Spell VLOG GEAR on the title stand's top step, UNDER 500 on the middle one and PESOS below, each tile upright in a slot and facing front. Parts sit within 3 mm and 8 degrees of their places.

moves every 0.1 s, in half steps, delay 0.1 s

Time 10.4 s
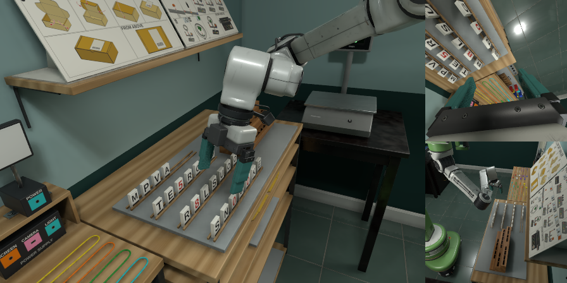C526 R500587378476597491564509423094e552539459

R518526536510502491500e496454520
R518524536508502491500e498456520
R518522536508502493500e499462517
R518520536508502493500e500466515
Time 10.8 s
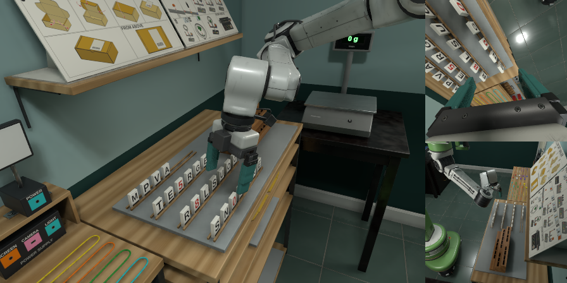C526 R504592386483598498564510423094e551529463

R517516534508504493500e500468513
R516514531506504494500e499468511
R513512527505502494500e501474508
R512510525505502494500e502480508
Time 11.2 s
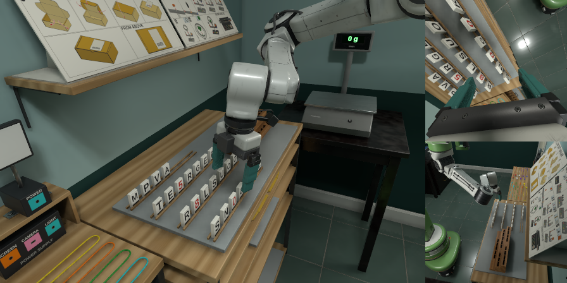C526 R508596393487599504562511422094e551523466

R511508522505502496500e499482504
R508506518505502496500e497480505
R507506515503502497500e499486504
R506504511e504492505
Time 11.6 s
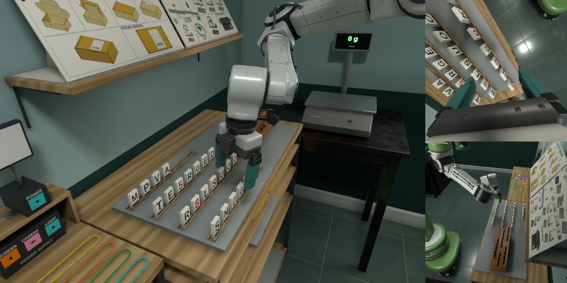C526 R509598397490599507561512422094e552518468

R504502507e500494500
R501500504502500499500e498494501
R501500502
hold
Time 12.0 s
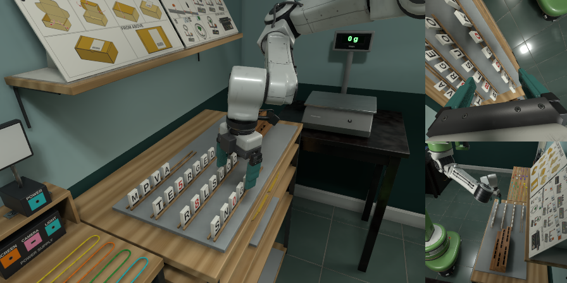C526 R510598399491599508561512422094e552517468

hold
R483506507499490496460
R466514517496480495460
R446520529496474493460
R436524535498474492500
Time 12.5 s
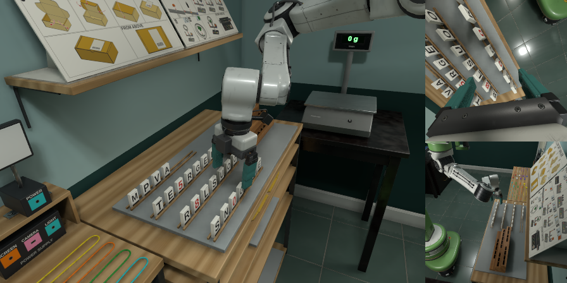C526 R507600400492599507567510426094e551515468

R423528541498474492500
R414530546496474495460e471490482
R408528548494474495460e465494475
R404526549496474495460e464500472
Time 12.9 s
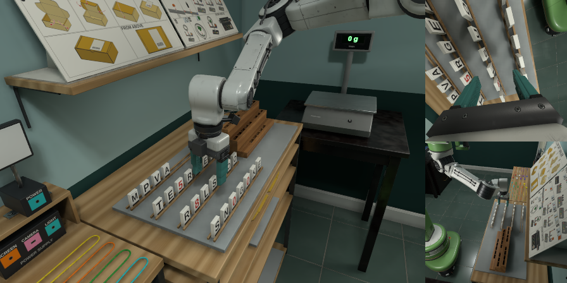C526 R491606409497600503580504440066e546513465

R405524551497480497464e460504466
R405520551497486499500
R407512550
R414508546
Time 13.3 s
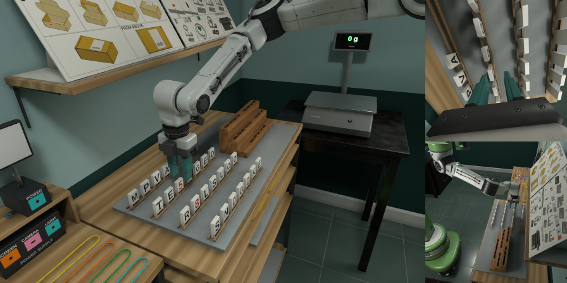C526 R471611419500600500588500452030e538514458

R425502541
R439500534e464508459
R457498524
R475498514
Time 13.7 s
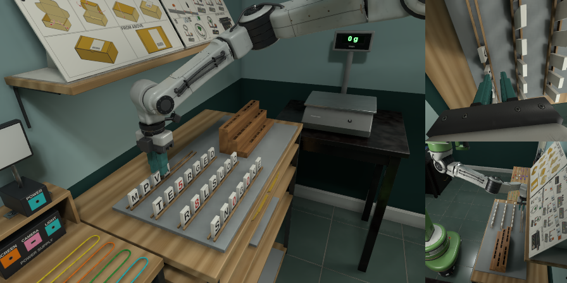C526 R455612428500600499588500453021e530517449

R491500505
hold
hold
hold
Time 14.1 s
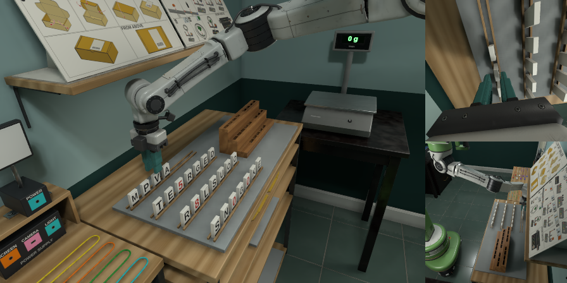C526 R452612430500600500588500453021e528518447

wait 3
R500514500
R502530499
R502532499
R500522500
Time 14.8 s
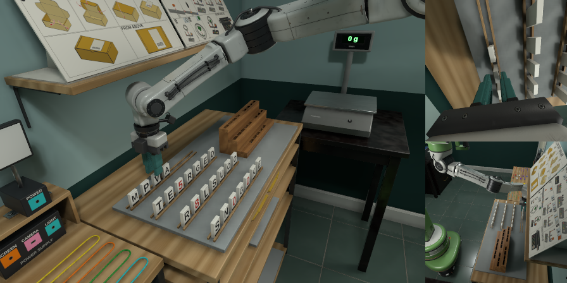C526 R452615430500600500588500453021e528520446

hold
hold
R500498500
R500500500500500500479
